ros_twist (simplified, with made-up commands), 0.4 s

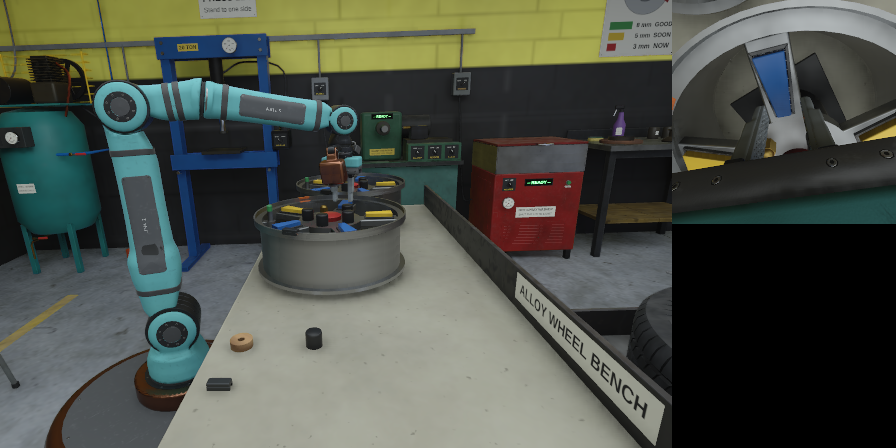R 439 -354 177, 0 0 -100, 21 -98 0, 36. Base. Camera -564 -932 435, 82 50 -28, 51 -86 -3

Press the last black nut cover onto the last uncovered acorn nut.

twist: {linear: {x: -0.186, y: -0.079, z: 0.082}, angular: {x: 0.00, y: 0.00, z: 0.00}}
gripper: {position: 0.049}
cmd_vel: {linear: {x: 0.000, y: 0.000}, angular: {z: 0.000}}
